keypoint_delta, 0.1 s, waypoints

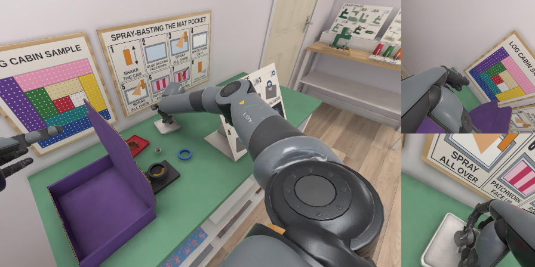R -166 558 734, 1 100 1, -46 0 89, 21, tips 16 21 108, 26 71 108, 6 45 64, -13 42 57. L -328 253 267, 20 32 93, 90 -43 -4, 96, tips 17 13 122, 29 -106 123, 6 -107 125, -18 -107 121. Base. Camera 602, 0 66 75, 100 0 0

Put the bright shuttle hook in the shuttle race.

R500479460499499516500500482t502511496i499489496m500501499r500500500 L501499500 B500500500
